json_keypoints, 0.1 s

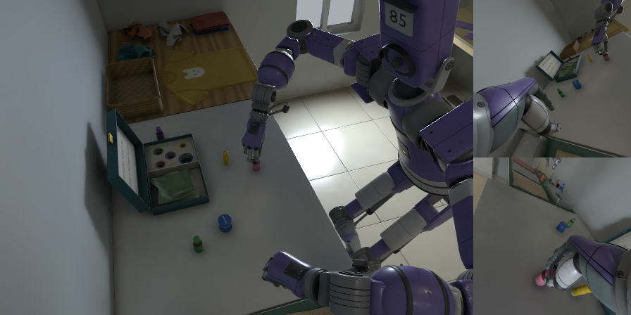R 451 -206 63, 0 0 -100, 64 76 0, 12, tips 15 32 124, 23 58 126, 7 59 125, -10 41 59. L 555 289 188, 15 -21 -97, -55 79 -26, 13, tips 15 -27 124, 15 -67 126, 6 -44 74, -10 -40 66. Base. Camera 711 624 971, -15 -68 -72, -96 27 -5
{"right": {"points": [450.9, -205.8, 182.6, 440.6, -218.2, 62.6, 461.0, -194.0, 62.5], "thumb": [15.2, 31.8, 124.1], "index": [23.4, 57.6, 125.5], "middle": [6.7, 59.4, 125.0], "ring": [-10.1, 41.2, 58.7]}, "left": {"points": [537.0, 314.7, 304.2, 545.5, 302.3, 184.0, 564.0, 275.8, 192.7], "thumb": [14.9, -26.7, 124.5], "index": [15.4, -66.7, 125.7], "middle": [6.4, -43.6, 74.3], "ring": [-9.8, -40.4, 66.1]}, "base": [0.0, 0.0, 0.000]}

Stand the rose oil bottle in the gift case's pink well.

{"right": {"points": [450.9, -205.8, 203.6, 444.3, -213.6, 83.6, 457.4, -198.5, 83.5], "thumb": [16.2, 44.8, 120.1], "index": [21.8, 49.6, 122.6], "middle": [6.3, 52.7, 122.2], "ring": [-10.1, 41.7, 56.4]}, "left": {"points": [536.8, 314.7, 304.4, 545.3, 302.4, 184.2, 563.9, 275.8, 192.9], "thumb": [15.1, -26.5, 123.8], "index": [14.9, -67.4, 125.7], "middle": [6.3, -43.5, 73.5], "ring": [-9.8, -39.6, 65.7]}, "base": [-0.2, 0.0, 0.000]}
